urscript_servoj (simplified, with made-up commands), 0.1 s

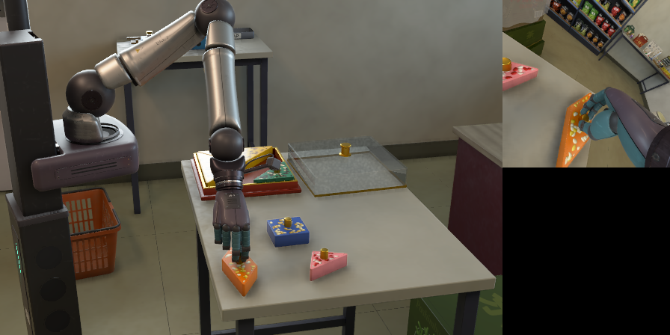R joints 13 62 -55 114 72 12 1, 242 -428 50, 0 0 -100, -36 -93 0, 9, tips 15 38 124, 22 63 124, 4 61 122, -10 40 66, -21 39 60. Torso joints 751. Base. Camera -332 -1574 792, 43 82 -39, 88 -47 0
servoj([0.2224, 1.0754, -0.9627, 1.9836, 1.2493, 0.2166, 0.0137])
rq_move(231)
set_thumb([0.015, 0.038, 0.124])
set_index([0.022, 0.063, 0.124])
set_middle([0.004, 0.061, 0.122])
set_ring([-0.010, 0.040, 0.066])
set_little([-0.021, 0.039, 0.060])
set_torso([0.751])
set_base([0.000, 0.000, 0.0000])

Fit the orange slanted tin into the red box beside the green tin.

servoj([0.2085, 1.0750, -0.9782, 1.9875, 1.2408, 0.2279, 0.0247])
rq_move(255)
set_thumb([0.015, 0.051, 0.120])
set_index([0.022, 0.057, 0.123])
set_middle([0.004, 0.055, 0.119])
set_little([-0.021, 0.039, 0.059])
